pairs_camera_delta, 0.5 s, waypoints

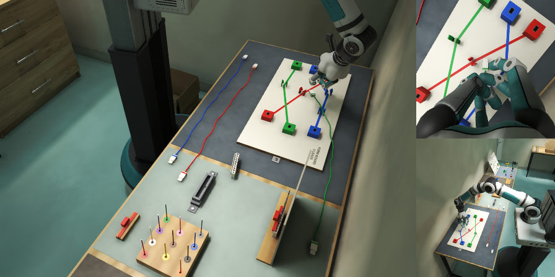R 398 -209 1157, -12 27 95, 68 72 -12, 22, tips 0 29 99, 22 -6 146, 6 -13 116, -5 -14 115, -21 -7 146. Base. Camera 1582, -1 -68 -73

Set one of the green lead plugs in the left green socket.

position x=+2 y=+19 z=+12 rotation rx=+1.8 ry=+6.0 rz=+28.3 grip=+5 thumb thumb_x=+0 thumb_y=+0 thumb_z=+2 index index_x=+1 index_y=+0 index_z=+0 middle middle_x=-16 middle_y=-2 middle_z=-15 ring ring_x=+16 ring_y=-2 ring_z=-18 little little_x=+0 little_y=+0 little_z=+0
